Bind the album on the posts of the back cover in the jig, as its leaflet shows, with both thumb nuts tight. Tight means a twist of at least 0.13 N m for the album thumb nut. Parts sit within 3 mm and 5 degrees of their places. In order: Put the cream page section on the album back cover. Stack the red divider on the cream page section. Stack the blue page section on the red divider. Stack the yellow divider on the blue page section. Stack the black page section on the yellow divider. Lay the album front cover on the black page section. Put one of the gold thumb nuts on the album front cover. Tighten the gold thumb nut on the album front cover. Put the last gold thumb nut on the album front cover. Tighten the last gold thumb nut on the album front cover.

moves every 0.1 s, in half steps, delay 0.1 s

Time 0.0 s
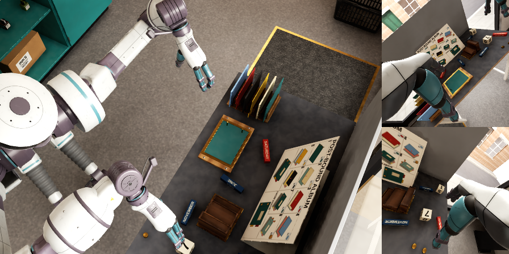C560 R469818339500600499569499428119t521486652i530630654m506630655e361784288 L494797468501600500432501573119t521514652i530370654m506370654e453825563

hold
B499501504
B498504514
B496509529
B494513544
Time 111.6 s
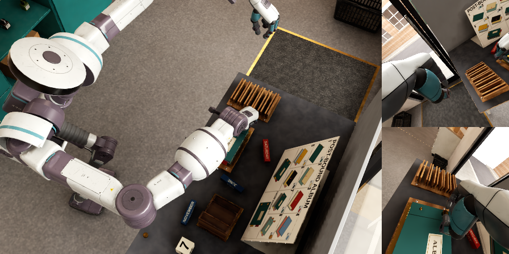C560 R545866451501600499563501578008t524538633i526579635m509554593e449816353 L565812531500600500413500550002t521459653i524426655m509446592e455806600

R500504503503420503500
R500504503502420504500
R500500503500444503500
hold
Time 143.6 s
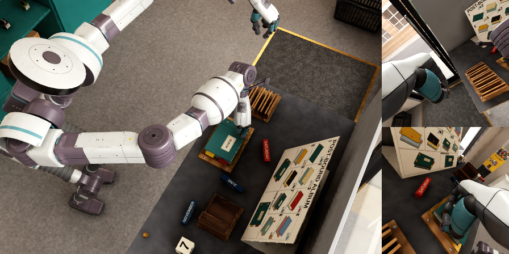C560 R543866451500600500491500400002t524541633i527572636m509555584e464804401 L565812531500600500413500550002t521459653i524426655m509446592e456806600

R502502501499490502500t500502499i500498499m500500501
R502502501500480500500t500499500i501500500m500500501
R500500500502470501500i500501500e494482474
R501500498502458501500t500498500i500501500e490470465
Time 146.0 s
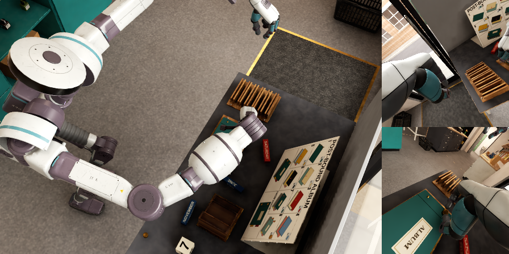C560 R545866452501600500511500599009t524537633i526579636m509554593e455829364 L565813531500600500413500550002t521459653i524426655m509446592e456806600

hold
hold
R500500500
Ri500499499
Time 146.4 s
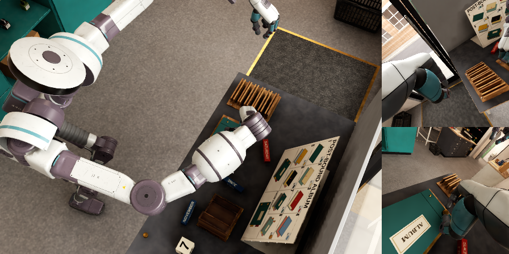C560 R545866452500600500509500600009t524537633i526579636m509554593e456829365 L565812531500600500413500550002t521459653i524426655m509446592e455806600

Rt500504501i501495500
R502500501t500505500
R502500501500502500500i501495500
Rt500498500i501495500
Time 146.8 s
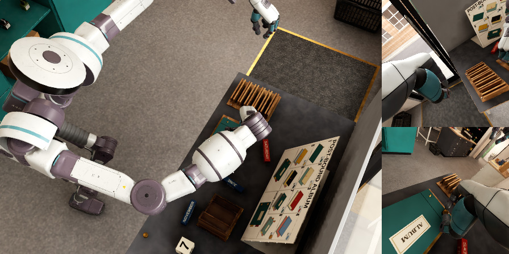C560 R545866452500600500509500600004t524540634i527574636m509554593e456829365 L565813531500600500413500550002t521459653i524426655m509446592e455806600

R499500502500504500500t500499499i500499499
R500502500500504500500t500503498i500497498m500500499
R501502498500506500500t500506498i500497498m500500497
Rt500505499
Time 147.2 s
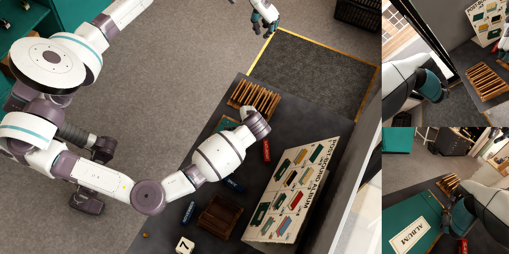C560 R545866452499600500511500599004t524539633i527572635m509554592e455829364 L565813531500600500413500550002t521459653i524426655m509446592e455806600

R500500500498506499500m500500498
R500500500498508499500m500500498
R500500500500512500500
R500502500500514500500
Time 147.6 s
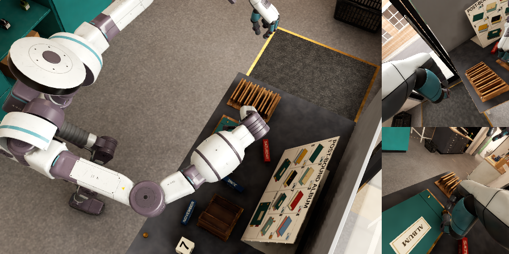C560 R545866452500600499517501599003t523540633i527572635m509555589e455828362 L565813531500600500413500550002t521459653i524426655m509446592e455806600

R500502500500516500500
R500502500500520500500
R501502498500528500500e487490475
R500502497500534500500t502505498i501496498
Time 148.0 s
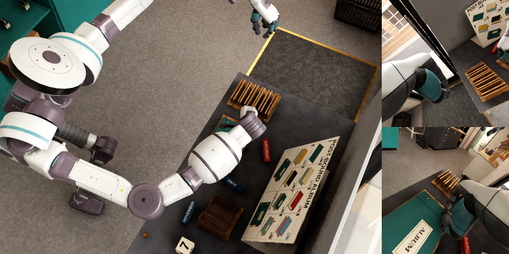C560 R545866452499600499530501596003t523540633i527572635m509554588e453827359 L565813531500600500413500550002t521459653i524426655m509446592e455806600

R500500497501544498500e482476463
R500502497501552498500t502506498i501494498m500500499
R498502499498560499500
R498500499498568499500t501507497i501493497m500500498
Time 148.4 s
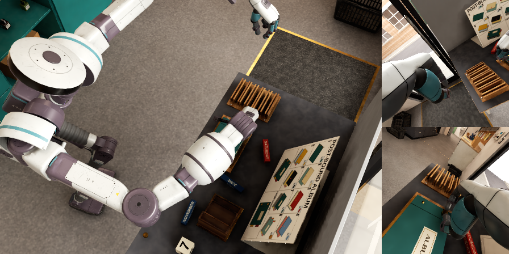C560 R545866451499600500559500581003t524540633i527572635m509555588e450821352 L565813531500600500413500550002t521459653i524426655m509446592e456806600

R498500499498572499500
R497502497498572499500t501508497i501493497m500500498e496452499
R496500499498570499500t502509496i502492496
R497500500498572499500
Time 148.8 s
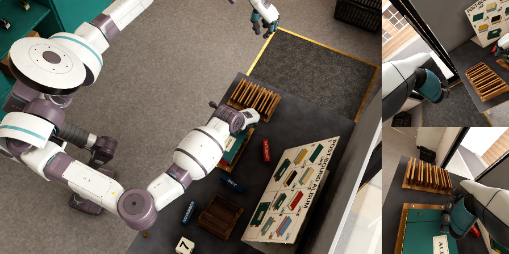C560 R545866451499600500591501542003t524540633i527572635m509555586e448812351 L565812531500600500413500550002t521459653i524426655m509446592e455806600

R497502500498572499500
R496500502498572499500t501510496i501490495m500500499e519472540
R496500502498572499500t501511496m500500498
R497500503497572500500e527476560
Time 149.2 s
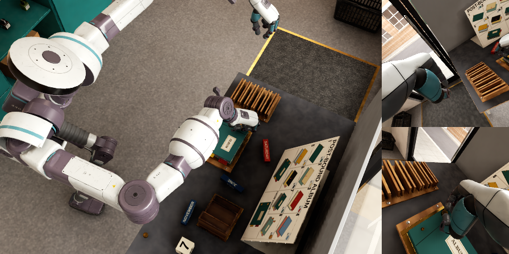C560 R544866450500600501600500492003t524540633i527572636m509555585e452808358 L565813531500600500413500550002t521459653i524426655m509446592e455806600

R497500503497572500500t502512495i502489494
R496502505497572500500
R496502505497572500500t503513494i503487493m500500499e530492576
R496502505496572502500
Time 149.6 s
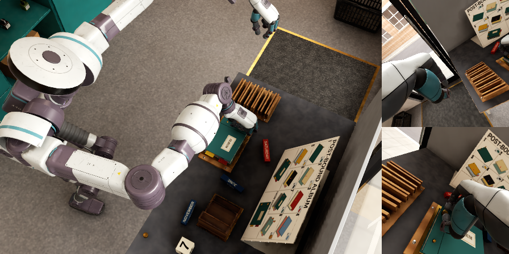C560 R543866450500600501583501444002t523541633i527572636m509555583e457806371 L565813531500600500413500550002t521459653i524426655m509446592e455806600

R498502506496572502500
R498502506496570502500t503514493i502486492m500501498e520484581
R498502506499570502500e516462585
R498500506497572500500t503515493i501485491
